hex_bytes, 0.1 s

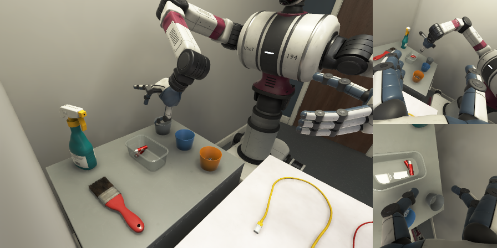R -103 315 596, -56 79 25, -52 -57 63, 69, tips 0 -44 145, 23 102 129, 0 43 147, -23 103 129. L 287 149 378, -82 9 56, 48 -41 77, 126, tips 0 76 145, 23 -74 147, 0 -74 147, -23 -74 147. Camera 480, 3 52 86, 100 -6 0

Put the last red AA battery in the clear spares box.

done
